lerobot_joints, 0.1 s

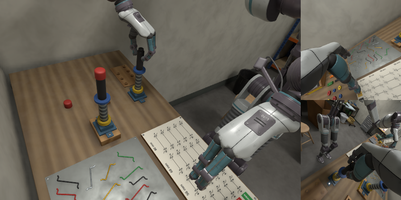R joints -31 111 29 111 138 -66 -96, 487 -362 230, 1 0 -100, -39 92 0, 29, tips 21 33 153, 34 83 155, 9 82 154. L joints 65 47 -49 132 41 -100 62, 584 143 255, 0 0 -100, -100 0 0, 119, tips 21 13 152, 30 -130 154, 6 -130 154. Torso joints 539. Base. Camera 875 216 644, -46 -56 -69, -83 55 11
{"right_j1.pos": -31.4, "right_j2.pos": 110.9, "right_j3.pos": 28.8, "right_j4.pos": 111.2, "right_j5.pos": 138.0, "right_j6.pos": -66.4, "right_j7.pos": -96.5, "right_grip.pos": 25, "right_thumb_x.pos": 20.9, "right_thumb_y.pos": 32.8, "right_thumb_z.pos": 152.9, "right_index_x.pos": 34.0, "right_index_y.pos": 83.3, "right_index_z.pos": 154.9, "right_middle_x.pos": 9.2, "right_middle_y.pos": 82.0, "right_middle_z.pos": 153.8, "left_j1.pos": 65.1, "left_j2.pos": 46.8, "left_j3.pos": -49.3, "left_j4.pos": 131.8, "left_j5.pos": 41.3, "left_j6.pos": -99.6, "left_j7.pos": 62.1, "left_grip.pos": 100, "left_thumb_x.pos": 21.3, "left_thumb_y.pos": 13.5, "left_thumb_z.pos": 151.9, "left_index_x.pos": 29.9, "left_index_y.pos": -129.6, "left_index_z.pos": 153.6, "left_middle_x.pos": 5.8, "left_middle_y.pos": -130.1, "left_middle_z.pos": 154.5, "t1.pos": 539.1, "forward.pos": 0.0, "left.pos": 0.0, "turn_left.pos": 0.0}

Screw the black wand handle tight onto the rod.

{"right_j1.pos": -37.9, "right_j2.pos": 119.0, "right_j3.pos": 33.5, "right_j4.pos": 108.0, "right_j5.pos": 137.5, "right_j6.pos": -79.0, "right_j7.pos": -117.6, "right_grip.pos": 25, "right_thumb_x.pos": 21.1, "right_thumb_y.pos": 32.6, "right_thumb_z.pos": 153.0, "right_index_x.pos": 34.0, "right_index_y.pos": 83.7, "right_index_z.pos": 154.9, "right_middle_x.pos": 9.2, "right_middle_y.pos": 82.3, "right_middle_z.pos": 154.2, "left_j1.pos": 65.0, "left_j2.pos": 46.9, "left_j3.pos": -49.2, "left_j4.pos": 131.8, "left_j5.pos": 41.4, "left_j6.pos": -99.5, "left_j7.pos": 62.2, "left_grip.pos": 100, "left_thumb_x.pos": 21.3, "left_thumb_y.pos": 13.5, "left_thumb_z.pos": 151.9, "left_index_x.pos": 29.9, "left_index_y.pos": -129.6, "left_index_z.pos": 153.6, "left_middle_x.pos": 5.8, "left_middle_y.pos": -130.1, "left_middle_z.pos": 154.5, "t1.pos": 539.1, "forward.pos": 0.0, "left.pos": -0.1, "turn_left.pos": 0.0}
